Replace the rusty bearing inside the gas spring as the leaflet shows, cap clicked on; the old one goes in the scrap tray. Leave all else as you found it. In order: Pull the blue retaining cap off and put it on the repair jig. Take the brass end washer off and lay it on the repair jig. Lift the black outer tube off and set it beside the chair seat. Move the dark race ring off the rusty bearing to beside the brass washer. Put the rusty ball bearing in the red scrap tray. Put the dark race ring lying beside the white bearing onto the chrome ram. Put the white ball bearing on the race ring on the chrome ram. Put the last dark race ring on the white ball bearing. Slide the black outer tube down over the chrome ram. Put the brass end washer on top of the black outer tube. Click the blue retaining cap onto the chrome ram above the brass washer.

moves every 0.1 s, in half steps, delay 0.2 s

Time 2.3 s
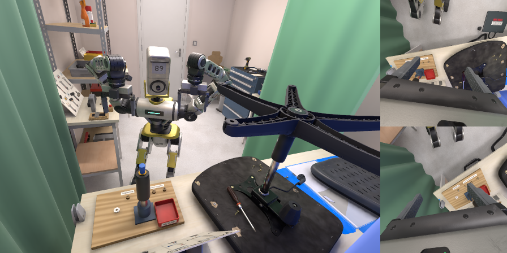C530 R431597433500600500600500494110e387560488 L512589444500600500600500494110e552564496

hold
L498500511
L494500525
L490500548
L484500573
L484500573
L487498554
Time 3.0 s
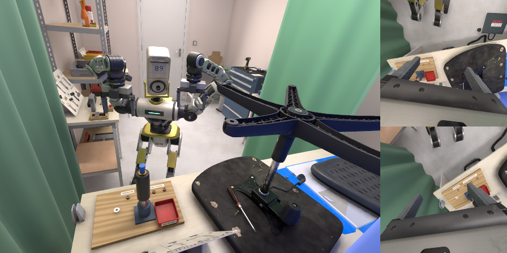C530 R431597433500600500600500494110e387560488 L510590452500600500600500494110e554564499

L493500529
hold
L501500503
hold
hold
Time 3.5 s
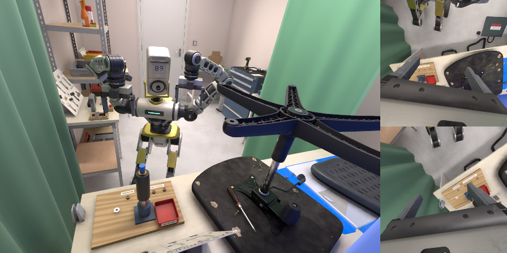C530 R431597433500600500600500494110e387560488 L508589462500600500600500494110e556565506

R500496500 L500496500
R500486500e500486500 L500486500e498486499
R500474500e500472500 L500474500e500472500
R500464500e500462500 L500464500e500462500
R500454500e503460499 L500454500e497458501
R500450500e503458499 L500450500e496456500
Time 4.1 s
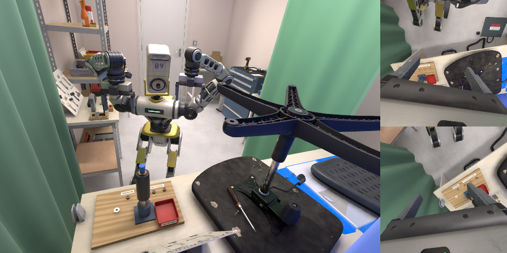C530 R431592433500600500600500494110e388558488 L508585462500600500600500494110e556562506

R500452500e503458499 L498452499e497456498
R500458500e500458500 L498456499e498458499
R500460500e500460500 L500460500e500460500
R500462500e498460499 L500464500e502462501
R500462500e498460499 L500462500e502460501
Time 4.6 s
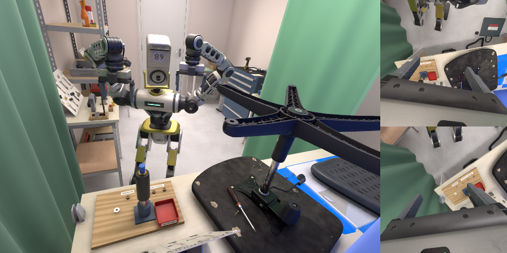C530 R431579433500600500600500494110e388544488 L507571462500600500600500494110e555548506

R500458500e500458500 L500458500e500458500
R500458500e500458500 L500458500e500458500
R500460500e500458500 L500460500e500458500
R500460500e500458500 L500460500e500460500
R500460500e500460500 L500460500e500460500
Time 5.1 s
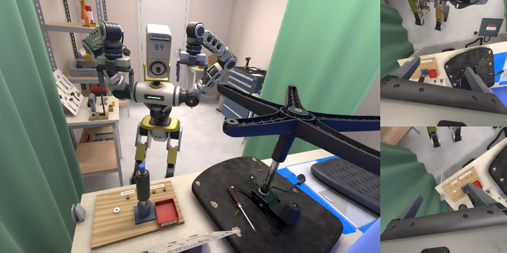C530 R431568433500600500600500494110e388535488 L507561462500600500600500494110e555539506

R500462500e500460500 L500462500e502462501
R500470500e497460501 L500470500e504462500
R500480500e494468501 L500480500e506472502
hold
hold
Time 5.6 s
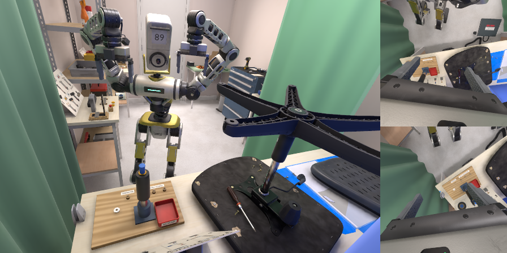C530 R431559433500600500600500494110e388524488 L507552462500600500600500494110e556528506

L501500498
hold
hold
B501500502
B505500511
B511500526
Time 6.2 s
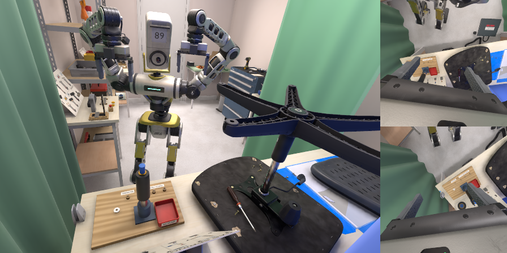C530 R431558433500600500600500494110e387522488 L508551462500600500600500494110e556527506

L501500498 B518501542
R502502497 L503500499 B524501555
R504500498 B528502564
R503500499 B529502568
B529502568
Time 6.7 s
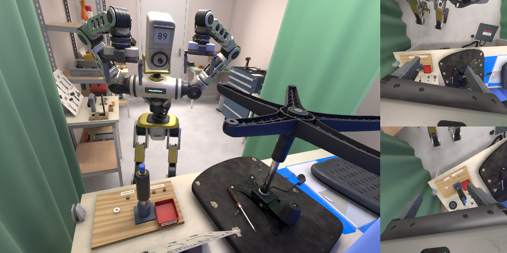C530 R445559422500600500600500508110e393522472 L517551461500600500600500508110e558527510

B527501564
B524501556
B519501543
B512501528
B505500513
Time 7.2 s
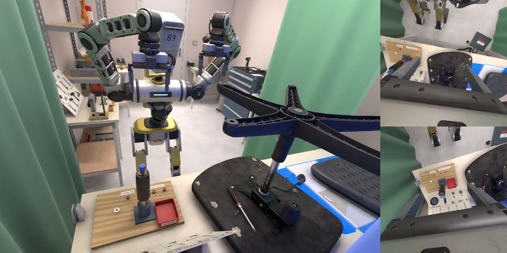C530 R472559407500600500595500532110e410522443 L533551462500600500595500531110e561527520

R496498502 L497498501
hold
R498500499
hold
hold
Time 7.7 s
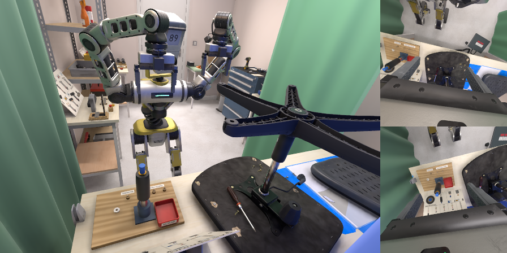C530 R476558405500600500594500535110e414522437 L535551463500600500594500535110e561526522

hold
R499508490500500500460e497508486
R496520476500500500460e492518471
R492538457500500500460
R491552440500500500470
R489562429
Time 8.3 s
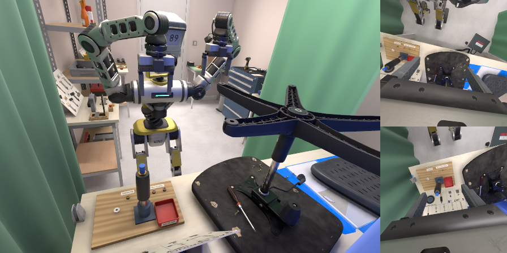C530 R476560403500600500594500535070e414524434 L535551463500600500594500535110e561526522

R487566423
R487568420
R487568423500502500500e501544453
R488570426e503548454
R489574431e500554455
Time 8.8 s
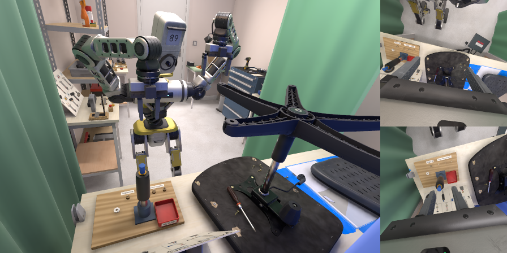C530 R473577384500600500594500535040e414533423 L535551462500600500594500535110e561527522

R492580450e495548463
R495580471
R499562487
R500540496
R500518500e493512493
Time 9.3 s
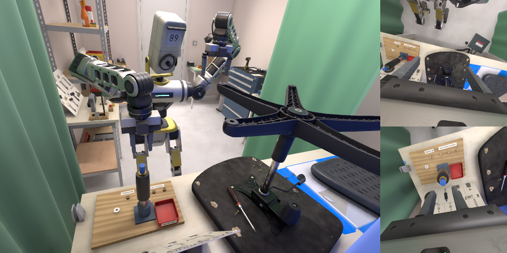C530 R471598368500600501594500534040e413545412 L535551462500600500594500535110e561526522

hold
hold
hold
hold
hold
R500510500500500500493
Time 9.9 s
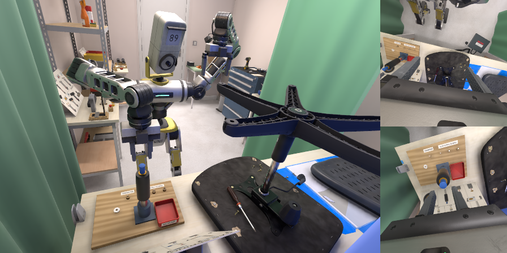C530 R471603368500600500594500534040e412548410 L535551462500600500594500535110e561526522

R500522500
R499538502
R499550502
R499550502
R499540502
R499526502
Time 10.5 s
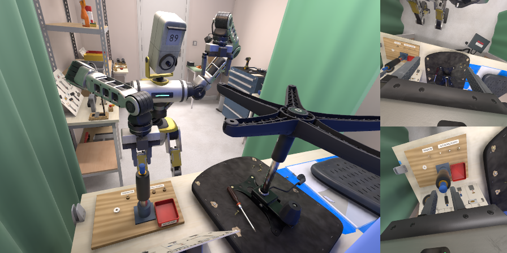C530 R470611368500600500594500534033e411551409 L535551462500600500594500535110e561526522

R500518500
hold
R500502500
R500500500498500499467
hold
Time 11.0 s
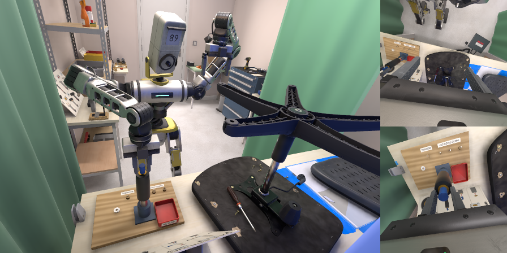C530 R470618368500600500594500534033e411553408 L535551462500600500594500535110e561526522

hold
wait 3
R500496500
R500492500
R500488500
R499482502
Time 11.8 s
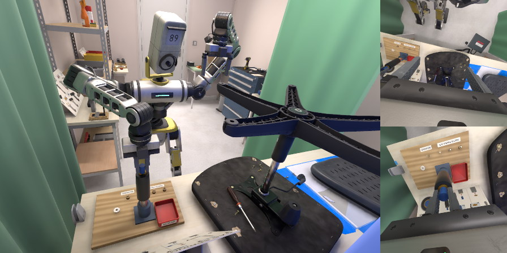C530 R470618368500600500594500534020e410553408 L535551462500600500594500535110e561526522

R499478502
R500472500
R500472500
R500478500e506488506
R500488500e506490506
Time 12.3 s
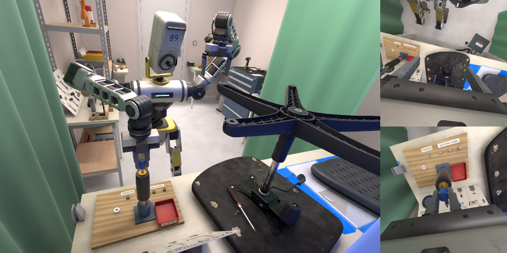C530 R470612369500600500594500534022e410552409 L535551462500600500594500535110e561526522

R500496500
hold
hold
R504488505
R509478515
R522482543
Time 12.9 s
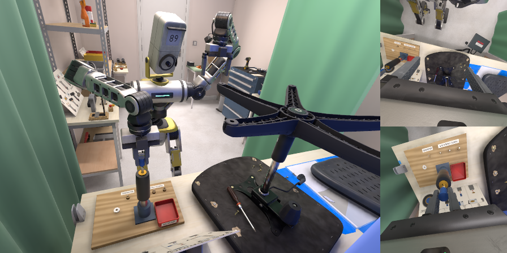C530 R470609369500600500594500534020e411550410 L535551462500600500594500535110e561527522

R539494570
R548506588502500501500
R552518593e523478512
R548542585
R539566572
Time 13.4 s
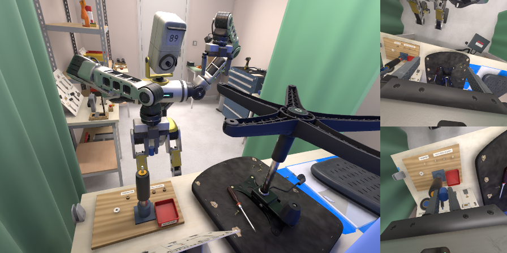C530 R478607382500600500594500534020e412546412 L535551462500600500594500535110e561527522

R525590549
R514604526e527528484
R507610512
R502612504
R500612500
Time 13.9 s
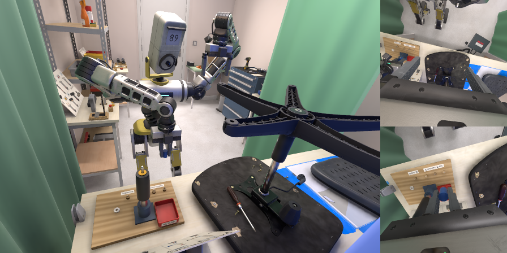C530 R487629399500600500594500534020e421550410 L535551462500600500594500535110e561527522

R498612499
R498610499e516570475
R500604500e507584474
R501582498e505570482
R500558500
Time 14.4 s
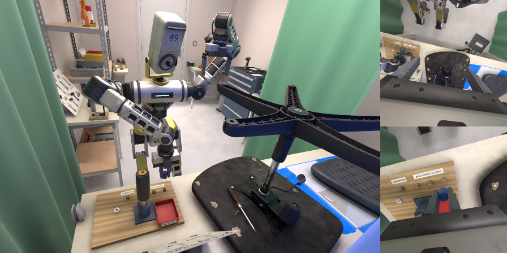C530 R487657400500600501594500534020e426563404 L535551462500600500594500535110e561526522

R500538500
R500528500e502524497
R500514500e499518497
Re498506499
hold
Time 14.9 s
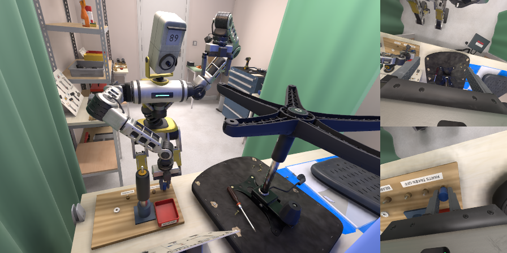C530 R487673400500600500594500534020e428576402 L535551462500600500594500535110e561527522

hold
R498500499500500500511
hold
hold
hold
R500492500
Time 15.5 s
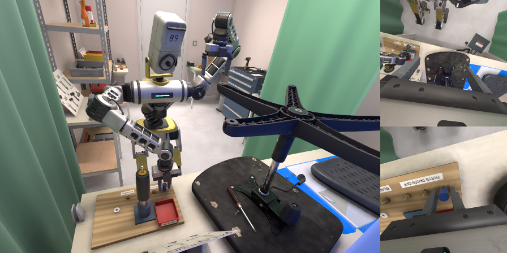C530 R487673399500600500594500534031e428577401 L535551462500600500594500535110e561527522

R500478500
R502452501500502500508
R502422501
R500400500
R500392500
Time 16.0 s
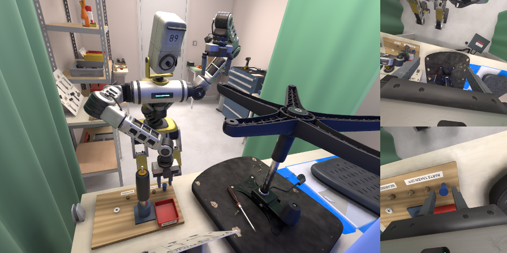C530 R487666399500600500594500533039e426574402 L535551462500600500594500535110e561527522

R500390500e478442517
R500388500e481444519
R499388497e483450520
R499390494e483456520
R492396483e481462519
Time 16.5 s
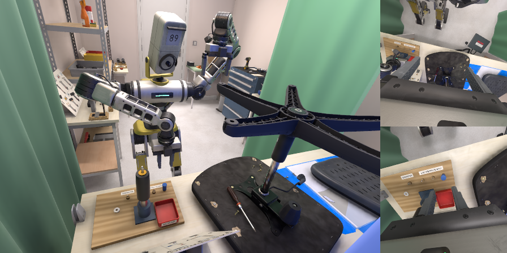C530 R487635399500600500594500533039e419559405 L535551462500600500594500535110e561526522

R480402464
R468420442
R457446423
R450470411
R449488406
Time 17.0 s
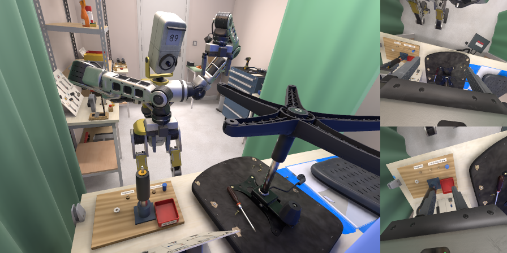C530 R482610390500600500594500533039e413550410 L535551463500600500594500535110e561527522

R455506419
R467524444e495516492
R483542468e497516493
R494556487e496520491
R499554497
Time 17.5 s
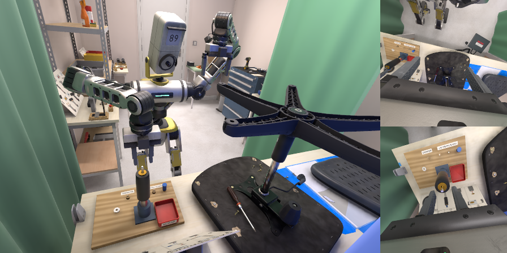C530 R470611369500600501594500533039e409554407 L535551462500600500594500535110e561527522

R500538500
R500520500
R500508500
hold
R500502500500500500461
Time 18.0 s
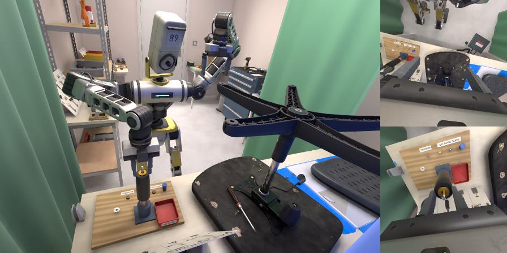C530 R470621368500600500594500533039e409559405 L535551462500600500594500535110e561526522

hold
hold
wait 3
R500488500
R500472500
R502450501
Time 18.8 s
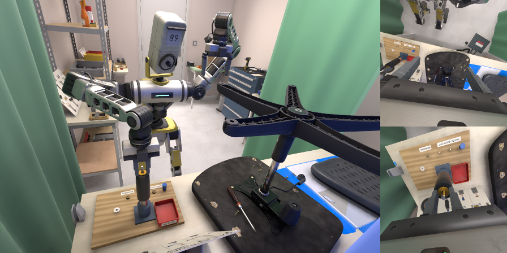C530 R470620369500600500594500533027e408558405 L535551463500600500594500535110e561526522

R498440506
R494452525
R486476548
R478504571e453480518
R475528584
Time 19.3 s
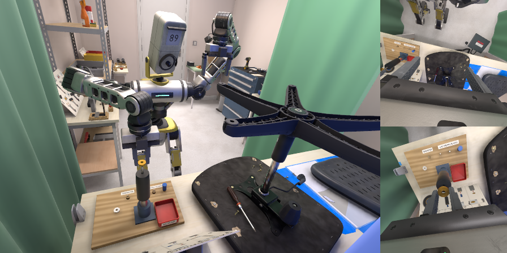C530 R470609371500600500594500533027e407554407 L535551462500600500594500535110e561526522

R479558574
R484582554
R491598530
R496604514e504534483
R500606504e512534481
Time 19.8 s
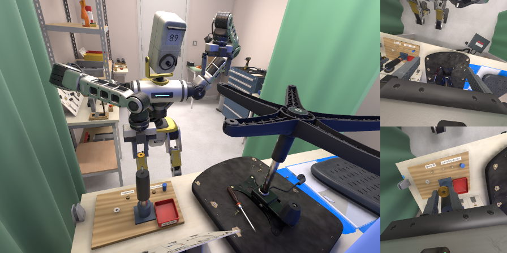C530 R464620389500600500594500533027e396554410 L535551463500600500594500535110e561526522

R500606500e515538481
R498606499
R498606499
R500602500e515562481
R500596500e515566484
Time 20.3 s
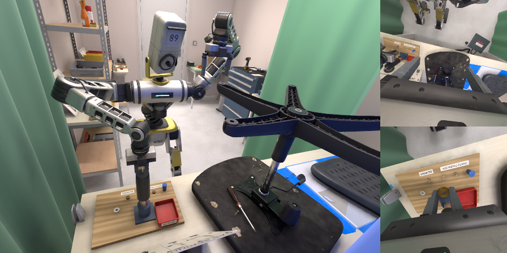C530 R463649391500600500594500533027e399565405 L535551462500600500594500535110e561526522

R500574500e509552489
R500552500e509534494
R501534498e509518496
R500524500
R500512500
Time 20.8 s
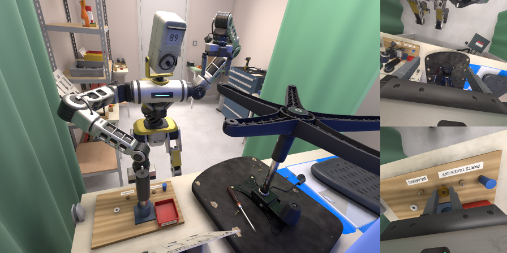C530 R463671391500600500594500533027e402579401 L535551462500600500594500535110e561526522

hold
hold
R498500499500498500510
hold
R500500500
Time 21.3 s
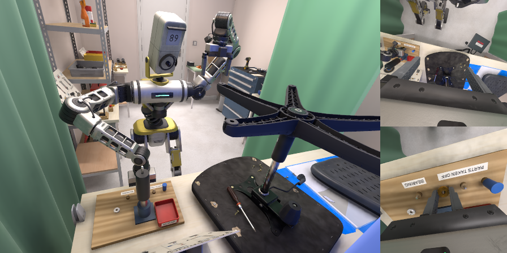C530 R463675391500600500594500533027e403581401 L535551462500600500594500535110e561526522

hold
R500498500
R500488500
R500470500500500500529
R500444500
R500420500
R500404500
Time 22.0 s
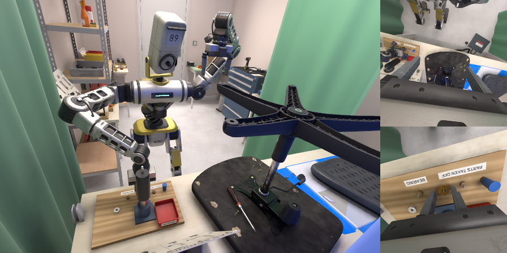C530 R463672391500600500594500534037e402579401 L535551462500600500594500535110e561526522

R502398501
R500398500e485450516
R500398500e488448519
R500396500
R501396498
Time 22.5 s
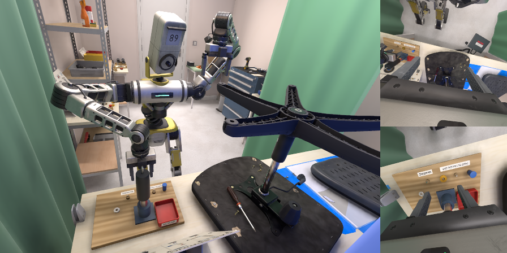C530 R463643391500600500594500534066e396564406 L535551462500600500594500535110e561526522

R503398492
R507402481
R514414459e525470506
R518432438e540476500
R522456421
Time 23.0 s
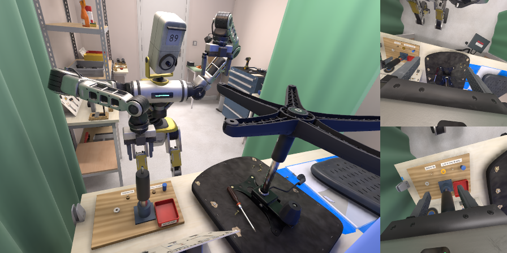C530 R464618389500600500594500534066e395557409 L535551462500600500594500535110e561527522

R523482420
R517512440
R511538464
R504566483
R500584493
